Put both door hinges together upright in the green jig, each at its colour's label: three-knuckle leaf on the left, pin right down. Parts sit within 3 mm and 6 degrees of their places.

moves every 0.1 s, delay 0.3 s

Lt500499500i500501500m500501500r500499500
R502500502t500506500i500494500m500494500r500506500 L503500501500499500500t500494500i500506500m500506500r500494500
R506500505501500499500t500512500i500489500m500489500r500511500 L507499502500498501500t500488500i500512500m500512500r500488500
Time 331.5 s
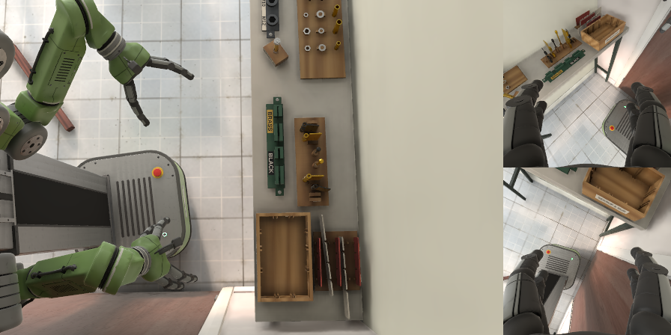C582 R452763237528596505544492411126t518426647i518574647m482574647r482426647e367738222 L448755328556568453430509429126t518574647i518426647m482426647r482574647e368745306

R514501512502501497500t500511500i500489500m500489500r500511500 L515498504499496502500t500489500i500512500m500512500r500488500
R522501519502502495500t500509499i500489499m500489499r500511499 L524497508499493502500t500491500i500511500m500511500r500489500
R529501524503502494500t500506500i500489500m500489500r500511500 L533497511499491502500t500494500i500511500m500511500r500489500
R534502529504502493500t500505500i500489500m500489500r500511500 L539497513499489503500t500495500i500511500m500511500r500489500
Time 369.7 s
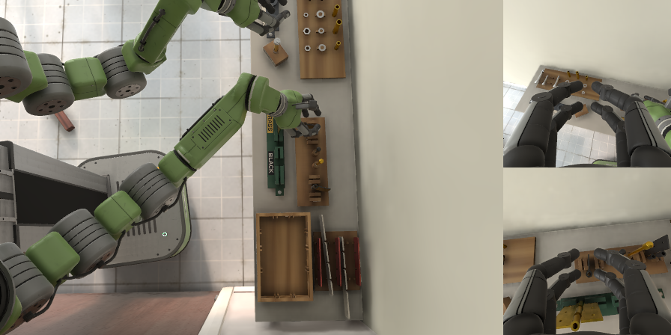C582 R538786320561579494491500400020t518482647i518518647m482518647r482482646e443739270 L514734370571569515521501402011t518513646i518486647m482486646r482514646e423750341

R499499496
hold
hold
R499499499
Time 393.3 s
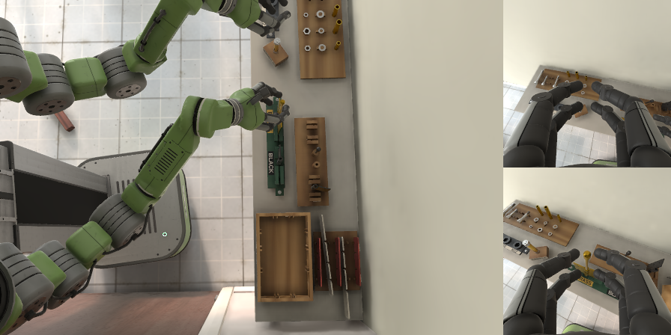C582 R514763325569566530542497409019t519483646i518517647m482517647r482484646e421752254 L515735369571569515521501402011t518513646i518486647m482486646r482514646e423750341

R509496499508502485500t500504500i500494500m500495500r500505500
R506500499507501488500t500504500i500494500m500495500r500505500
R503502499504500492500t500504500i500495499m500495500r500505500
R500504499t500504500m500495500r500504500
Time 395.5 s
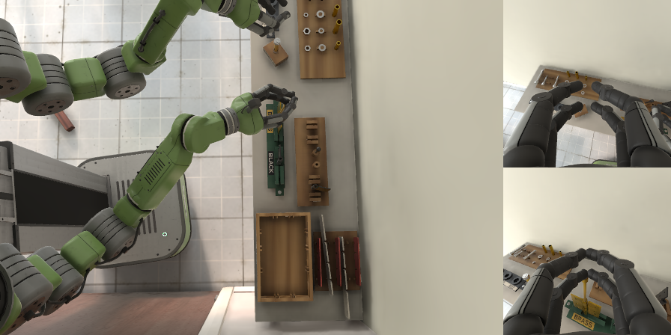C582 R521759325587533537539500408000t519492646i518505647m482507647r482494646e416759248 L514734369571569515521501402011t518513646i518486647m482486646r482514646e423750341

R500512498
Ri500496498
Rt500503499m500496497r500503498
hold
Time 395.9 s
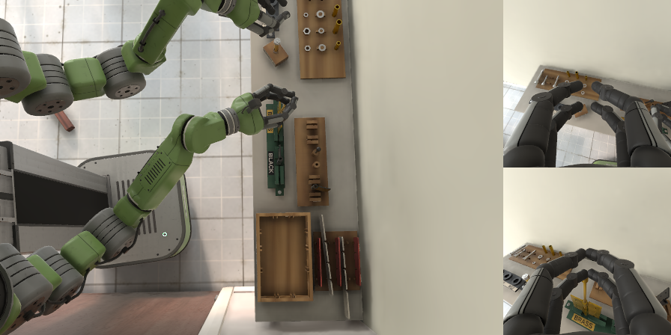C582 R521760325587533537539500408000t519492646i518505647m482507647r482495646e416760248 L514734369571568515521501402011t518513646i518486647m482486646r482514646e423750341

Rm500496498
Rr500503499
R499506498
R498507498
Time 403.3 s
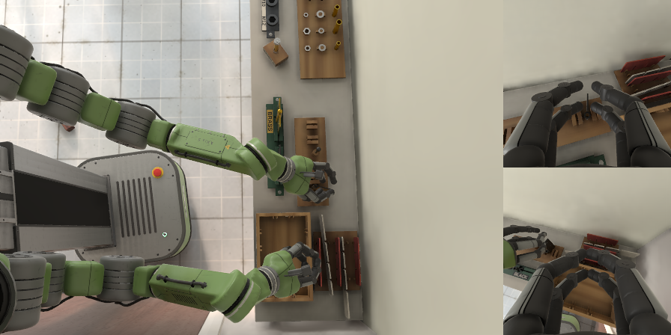C582 R530760232564574520529500404000t519493646i518506647m482507646r482494646e424754225 L546790277572567482475500403011t518513646i518486647m482486646r482514646e427756311

L499511500
L499505501
L499501501
Ri500497498
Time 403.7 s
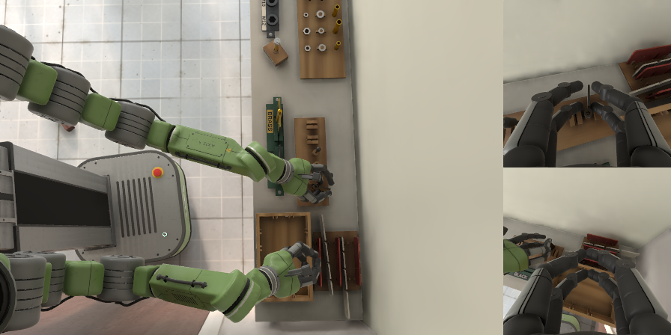C582 R530760232564574520529500404000t519493646i518506646m482507646r482494646e424754225 L546798277572567482475500403011t518513646i518486647m482486646r482514646e427757312

Lt500498500i500503500m500502500r500498500
Lt500496500i500505500m500504500r500496500
Lt500496500i500505500
Rt500502499 Lt500496500i500505499m500504500r500496500
Lt500496500i500506499m500504500r500496500
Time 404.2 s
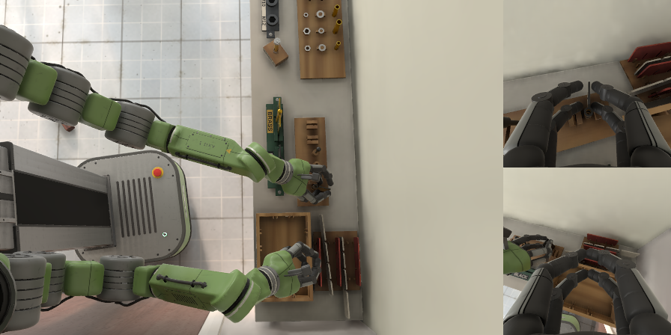C582 R530760232564574520529500404000t519493646i518506646m482507646r482494646e424754225 L546800277572567482475500403009t518512646i518487647m482487646r482513646e427757312

Lt500496500i500505500m500504500r500496500
Lt500501500i500499500m500504500r500495500
Lt500494497i500509496m500508497r500492496
Lt500482490i500526485m500524486r500476486
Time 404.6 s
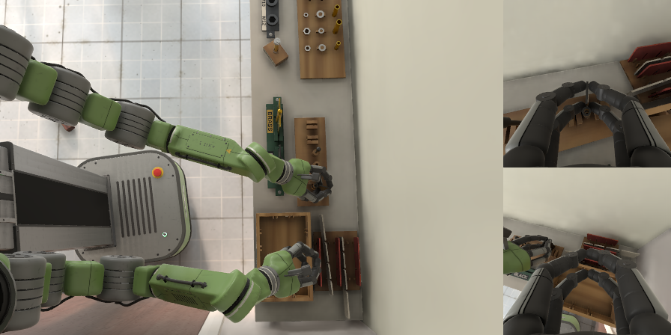C582 R530760232564574520529500404000t519493646i518506646m482507646r482494646e424754225 L546799277572567482475500403000t518508647i518492647m482491646r482509647e427757312

Lt500472483i500538473m500537473r500463473
L499497501t500470480i500541468m500540469r500461469
L499491501t500471481i500540469m500539470r500461470
L499486500t500472481r500462471
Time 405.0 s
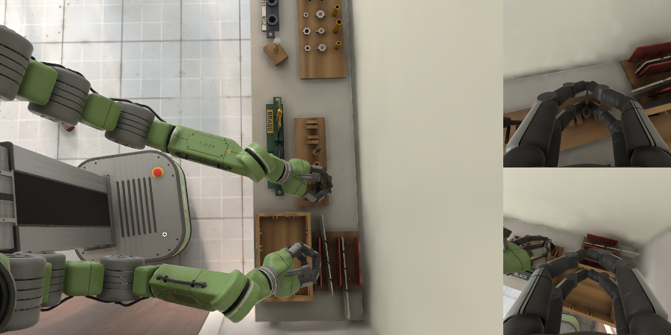C582 R530760232564574520529500404000t519493646i518506646m482507646r482494646e424754225 L546800277572567482475500403000t518507646i518494646m482493646r482507646e427757312

L499485500
L498488500
L498492501
hold
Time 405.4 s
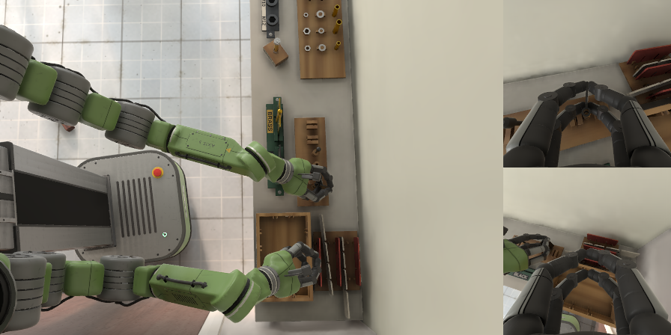C582 R530760232564574520529500404000t519493646i518506646m482507646r482494646e424754225 L546796277572567482475500403000t518506645i518494646m482494645r482506645e427757312

hold
hold
L498499501500505500500
L496499502500511500500
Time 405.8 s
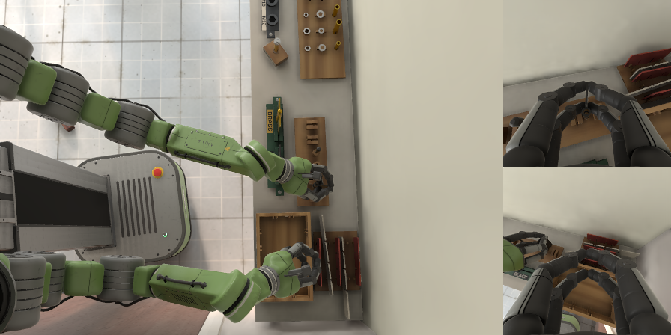C582 R530760232564574520529500404000t519493646i518506646m482507646r482494646e424754225 L546793277572567482475500403000t518506645i518494646m482494645r482506645e427757312

L493499505500516500500
L489499506500519500500
L486499507500520500500
L484498508500520499500
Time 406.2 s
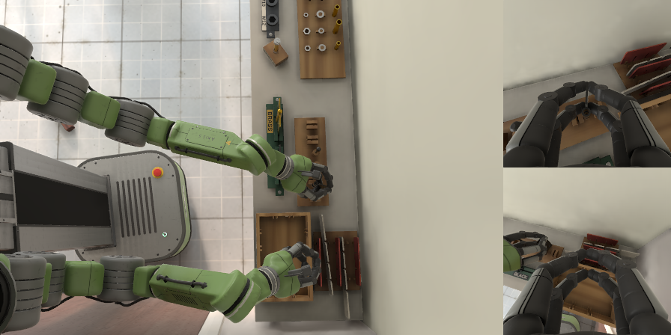C582 R530760232564574520529500404000t519493646i518506646m482507646r482494646e424754225 L544793277569567472462501408000t518506645i518494646m482494645r482506645e426757314

L482498509500520500500
L481500508500520500500
L482499508500520500500
L482499508500520500500
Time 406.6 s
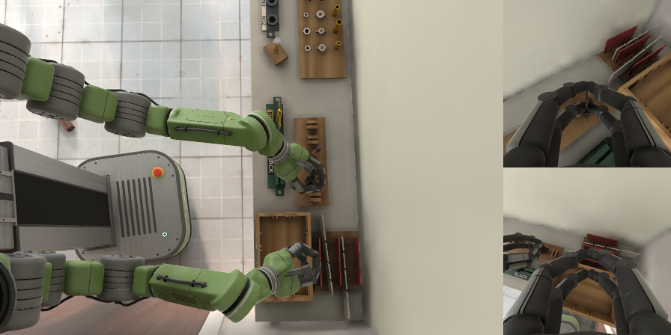C582 R530760232564574520529500404000t519493646i518506646m482507646r482494646e424754225 L538793280558567454437501423000t518506645i518494646m482494645r482506645e425759320

L482499508500520500500
L482499508500520501500
L482499508500520501500
L482499508500520500500
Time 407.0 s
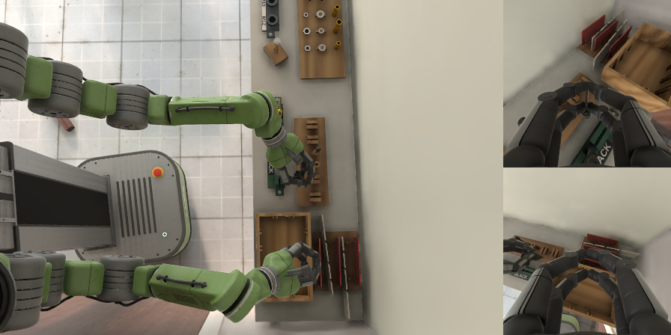C582 R530760232564574520529500404000t519493646i518506646m482507646r482494646e424754225 L530793283543567439417502444000t518506645i518494646m482494645r482506645e426758324

L483500507500520500500i500541468r500462472
L485500507500520501500
L489499505501520501500
L492500504501519501500
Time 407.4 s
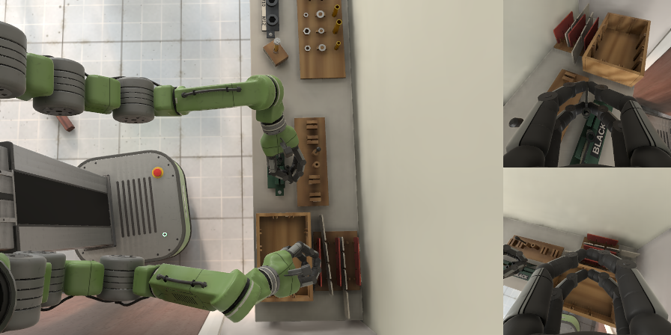C582 R530760232564574520529500404000t519493646i518506646m482507646r482494646e424754225 L522793286523566429404502471000t518506645i518494646m482494645r482506645e430756327

L495501502500513500500
L497501501500506500500
L498502500
L499501500501501500500
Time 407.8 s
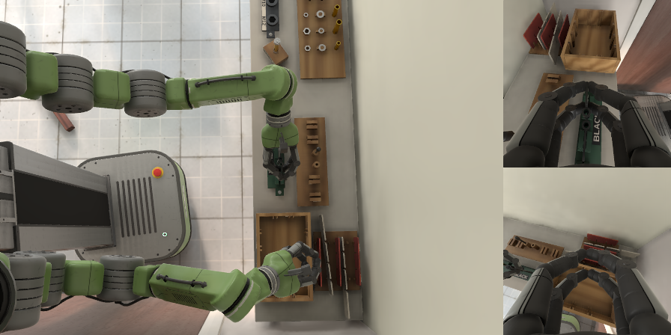C582 R530760232564574519529500404000t519493646i518506646m482507646r482494646e424754225 L518794287504567426400502496000t518506645i518494646m482494645r482506645e438750329

hold
L499499500500500500500
hold
hold
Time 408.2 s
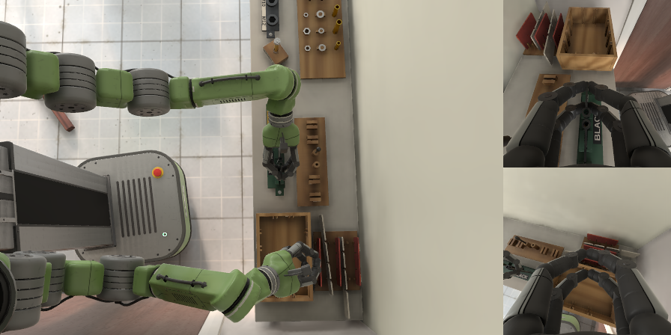C582 R530760232564574520529500404000t519493646i518506646m482507646r482494646e424754225 L518794287503567426400502498000t518506645i518494646m482494645r482506645e439749329

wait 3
L499500500
L499501500
L498502500
hold
L499502500
L499503500
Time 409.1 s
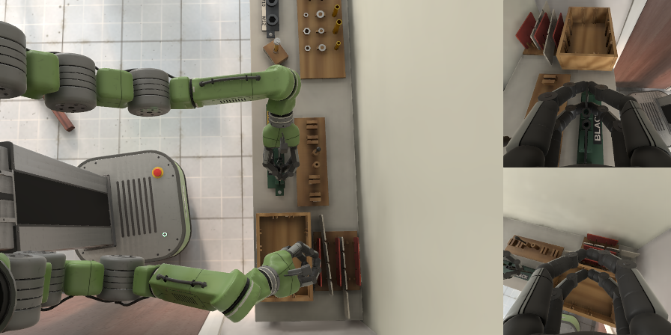C582 R530760232564574520529500404000t519493646i518506646m482507646r482494646e424754225 L518795287503567426400502498000t518506645i518494646m482494645r482506645e439749329

L499503500
L498502501
hold
hold
